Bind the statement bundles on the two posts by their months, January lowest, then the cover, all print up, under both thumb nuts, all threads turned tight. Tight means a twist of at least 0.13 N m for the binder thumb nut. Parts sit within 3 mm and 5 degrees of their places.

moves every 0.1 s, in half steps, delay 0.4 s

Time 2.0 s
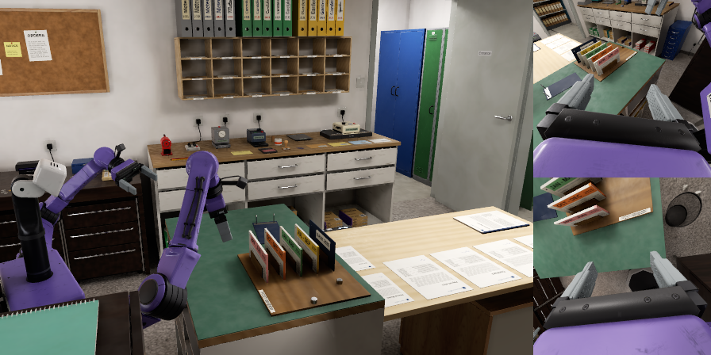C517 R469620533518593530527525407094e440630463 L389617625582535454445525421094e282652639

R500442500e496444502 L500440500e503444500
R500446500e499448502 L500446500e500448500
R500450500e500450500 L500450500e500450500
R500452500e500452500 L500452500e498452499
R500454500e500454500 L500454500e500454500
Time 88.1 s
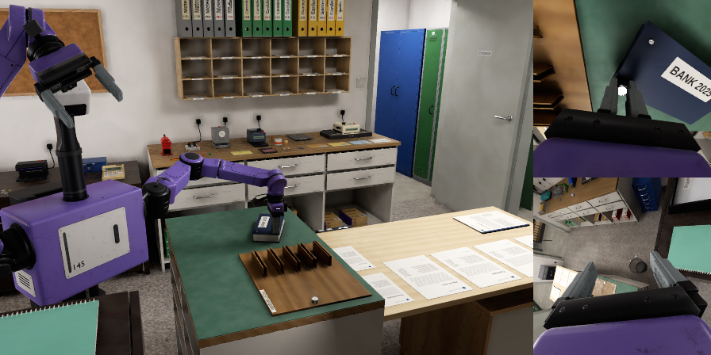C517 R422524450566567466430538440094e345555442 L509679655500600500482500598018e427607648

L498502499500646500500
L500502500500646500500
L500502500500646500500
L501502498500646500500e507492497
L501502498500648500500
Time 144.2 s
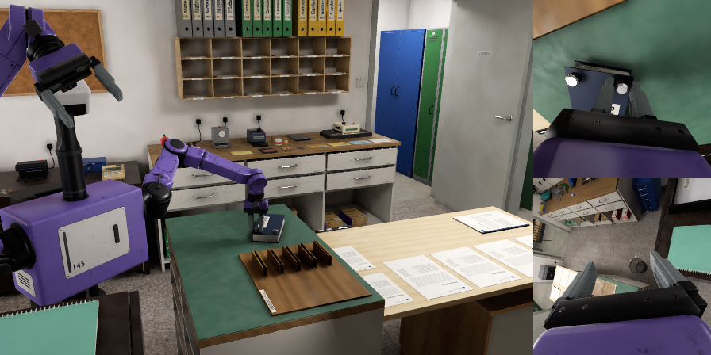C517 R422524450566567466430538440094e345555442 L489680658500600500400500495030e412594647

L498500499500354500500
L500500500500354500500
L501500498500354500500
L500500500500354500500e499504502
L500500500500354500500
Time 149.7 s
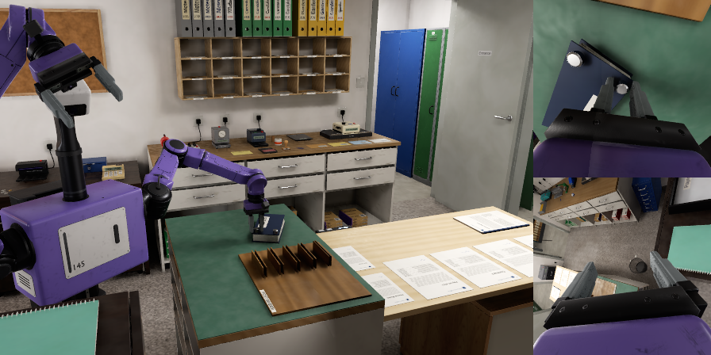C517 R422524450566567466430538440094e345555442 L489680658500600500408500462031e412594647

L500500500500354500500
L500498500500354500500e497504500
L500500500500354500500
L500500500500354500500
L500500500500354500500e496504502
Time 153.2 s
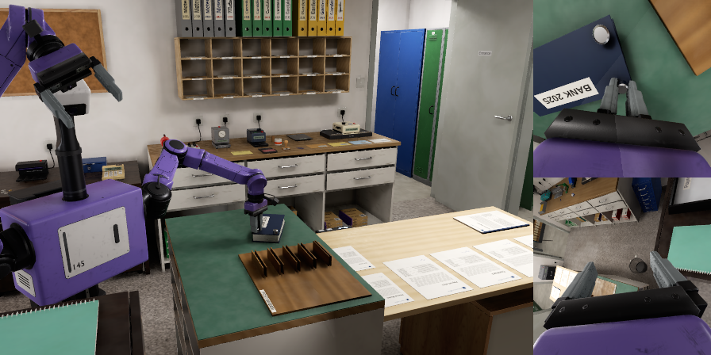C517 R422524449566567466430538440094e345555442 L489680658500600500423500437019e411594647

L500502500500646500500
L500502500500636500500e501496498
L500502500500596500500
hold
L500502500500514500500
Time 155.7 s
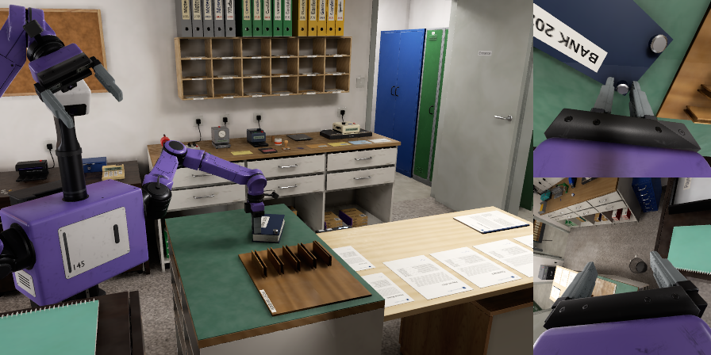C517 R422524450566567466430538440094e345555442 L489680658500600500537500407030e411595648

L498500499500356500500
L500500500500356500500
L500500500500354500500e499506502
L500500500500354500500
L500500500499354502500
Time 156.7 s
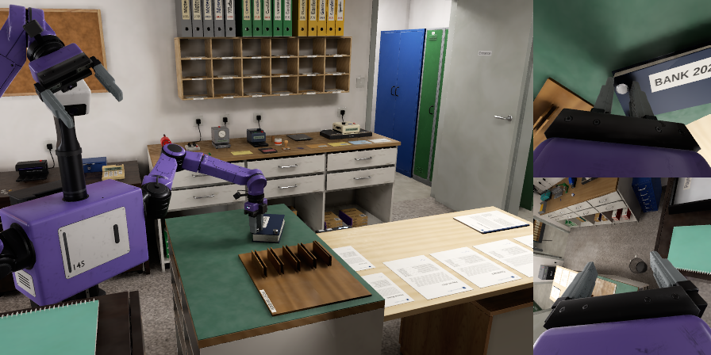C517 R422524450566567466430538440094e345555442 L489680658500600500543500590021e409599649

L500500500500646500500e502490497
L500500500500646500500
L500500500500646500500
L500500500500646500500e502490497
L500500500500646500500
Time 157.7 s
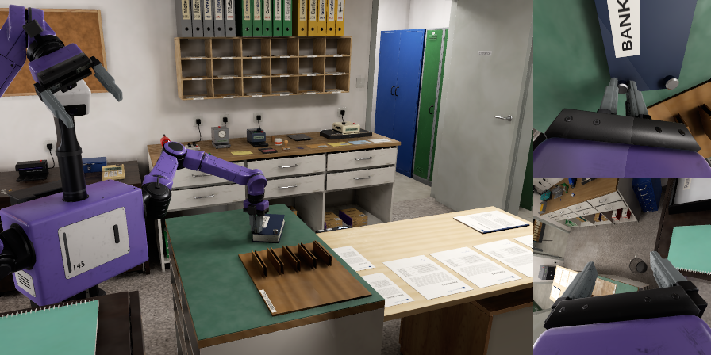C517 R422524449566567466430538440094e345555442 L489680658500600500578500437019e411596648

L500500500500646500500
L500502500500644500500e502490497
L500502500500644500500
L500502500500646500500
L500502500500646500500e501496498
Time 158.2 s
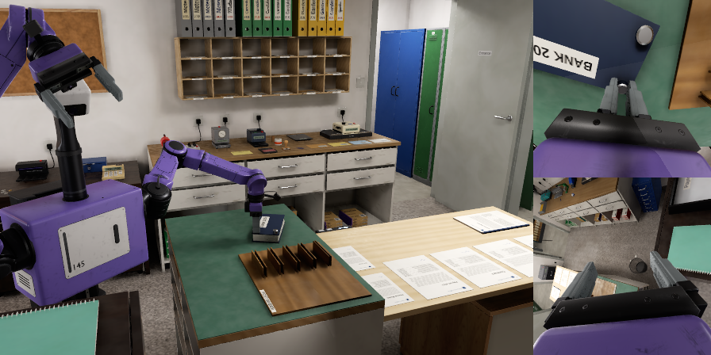C517 R422524450566567466430538440094e345555442 L489680658500600500489500401019e411595648

L500502500500646500500
L500502500500646500500
L500502500500646500500e501496498
L500502500500646500500
L500502500500638500500
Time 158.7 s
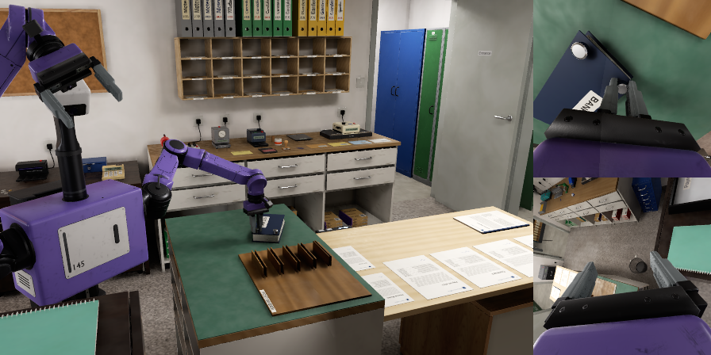C517 R422524450566567466430538440094e345555442 L489680658500600500403500476019e412594647

L500502500500596500500
L500502500500548500500
L500502500500514500500
hold
hold
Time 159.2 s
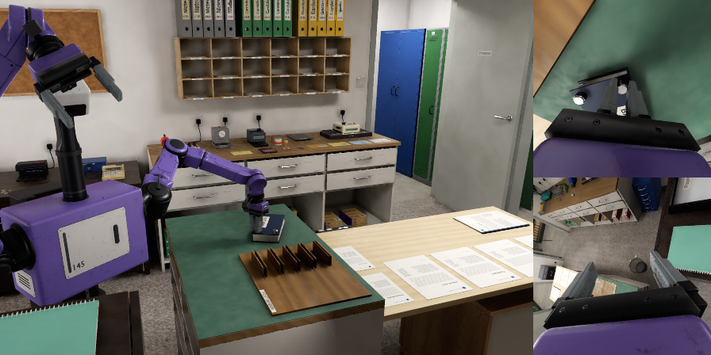C517 R422524449566567466430538440094e345555442 L489680658500600500426500567019e412593647

L500500500500450500511e501494498
L500500500500402500500
L500500500500364500500
L498500499500356500500e497502500
L498500499500356500500
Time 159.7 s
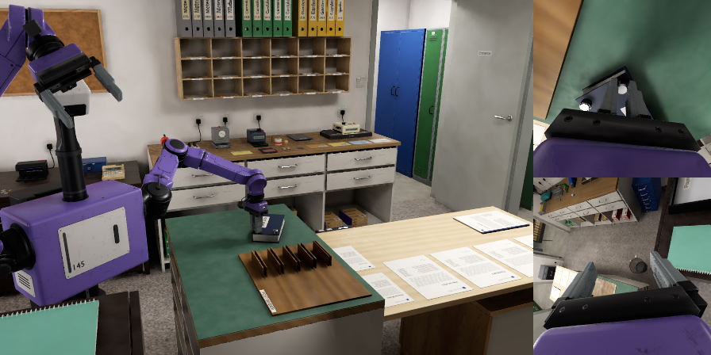C517 R422524450566567466430538440094e345555442 L489680658500600500430500572030e412593647

L500498500500356500500
L500498500500356500500e499502502
L500500500500356500500
L500500500500356500500
L500500500500356500500e497502500
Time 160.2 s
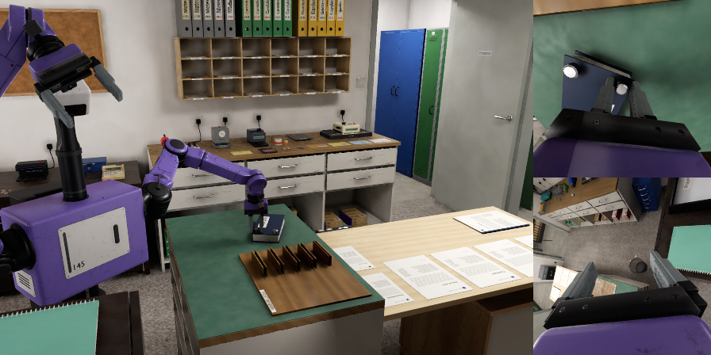C517 R422524449566567466430538440094e345555442 L489680658500600500403500474030e412594647

L500500500500356500500
L500500500500356500500
L500500500500356500500e497502500
L500498500500370500479
L500498500500444500500
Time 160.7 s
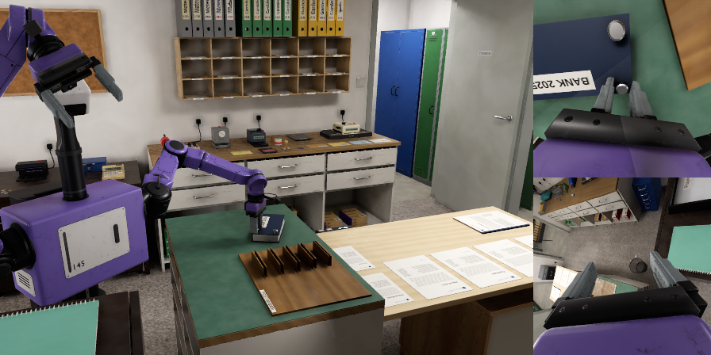C517 R422524450566567466430538440094e345555442 L489680658500600500480500402030e411595648

L500498500501530498500
L500498500501592498500
L500498500501614498500e501494498
L500498500500618500500
L500498500500618500500
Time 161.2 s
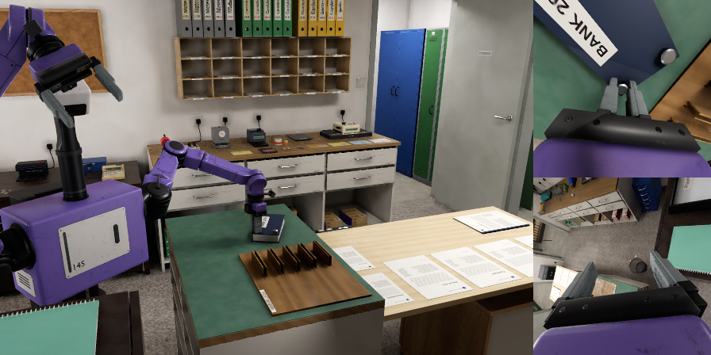C517 R422524450566567466430538440094e345555442 L489680658500600500549500413019e411595648

L500498497500618500500
L498498499500614500500e504494498
L498500499500584500500
L500500500500550500500
L501500498500524500500
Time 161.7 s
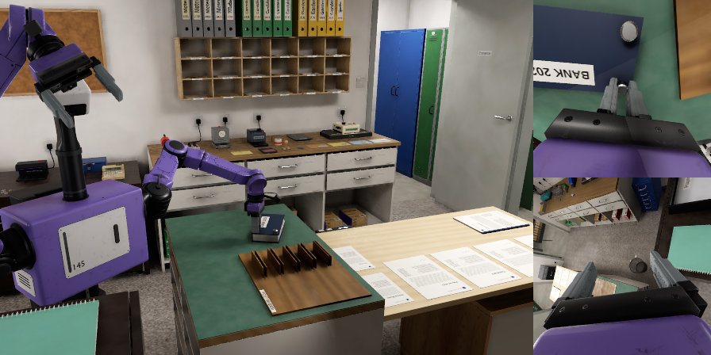C517 R422524450566567466430538440094e345555442 L489680658500600500467500406019e411595648

L501500498500512500500
hold
hold
hold
hold
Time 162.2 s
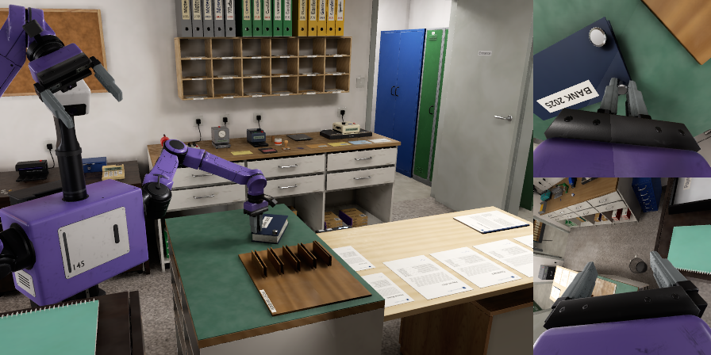C517 R422524450566567466430538440094e345555442 L489680658500600500426500432019e411594647

L500500500500502500500
L500500500500502500518
hold
hold
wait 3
L498468499
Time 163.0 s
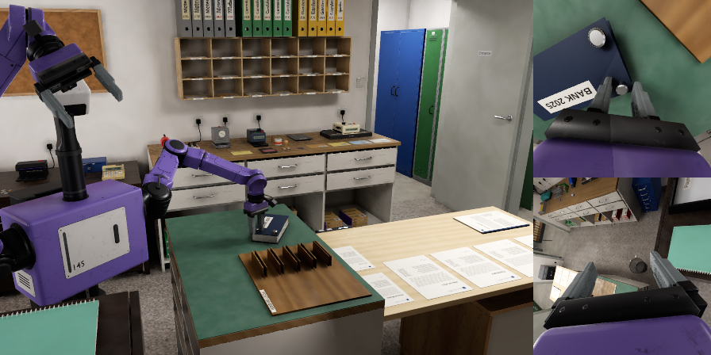C517 R422524450566567466430538440094e345555442 L489680658500600500426500433037e412594647

L500434500
L505404506
L514394515e501464486
L526394529e518466486
L541400539e537472487
L549404548e549478486
L549412548e555482486
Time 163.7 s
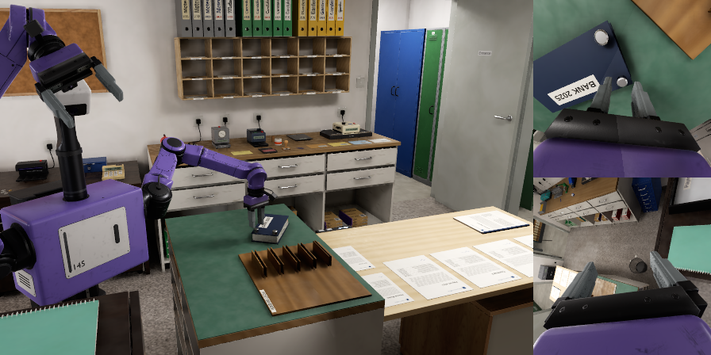C517 R422524450566567466430538440094e345555442 L489669659500600500426500433037e410590646

L533438534
hold
L503492502
hold
hold
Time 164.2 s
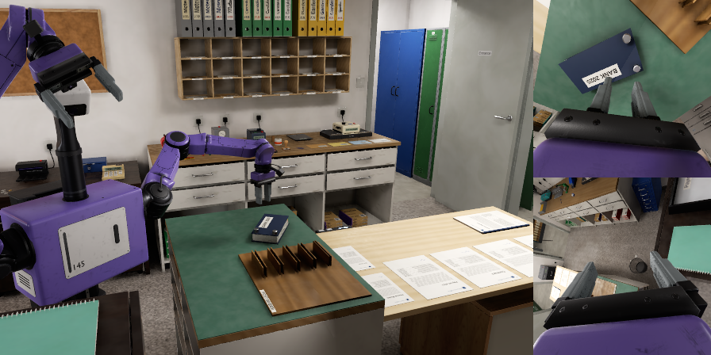C517 R422524450566567466430538440094e345555442 L498647667500600500426500433037e419584643

hold
hold
hold
hold
hold
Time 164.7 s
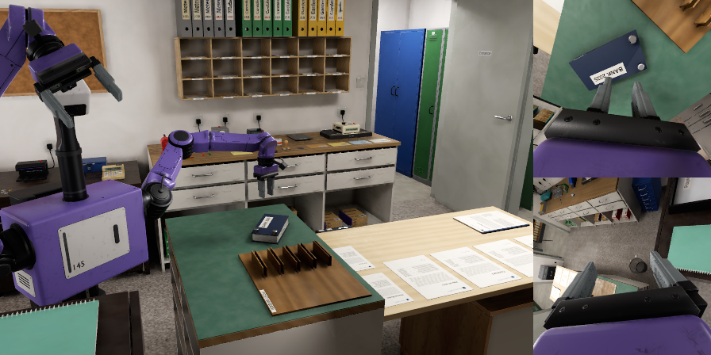C517 R422524450566567466430538440094e345555442 L499645668500600500426500433037e420584643

hold
hold
hold
L500500500
hold
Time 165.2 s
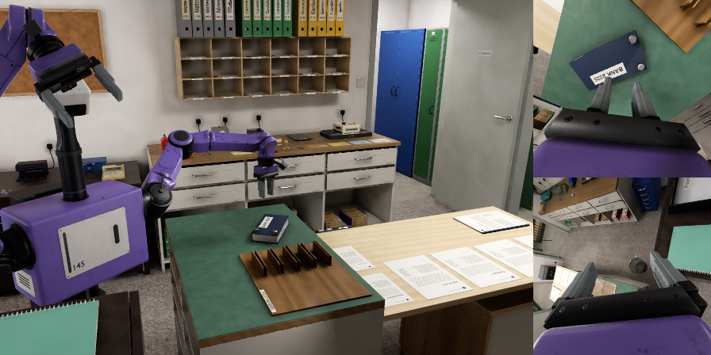C517 R422524450566567466430538440094e345555442 L499645668500600500426500433037e420584643

hold
hold
hold
hold
hold
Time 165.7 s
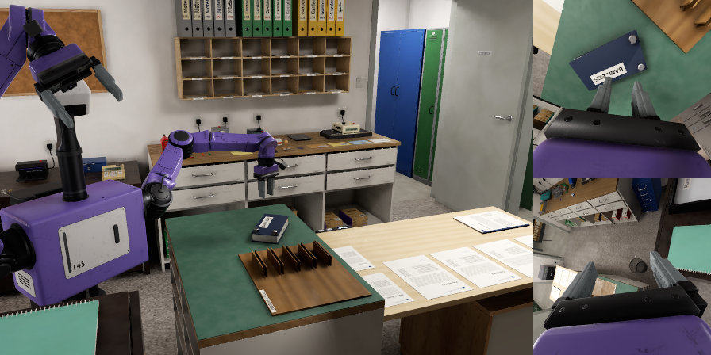C517 R422524450566567466430538440094e345555442 L499645668500600500426500433037e420584643

done
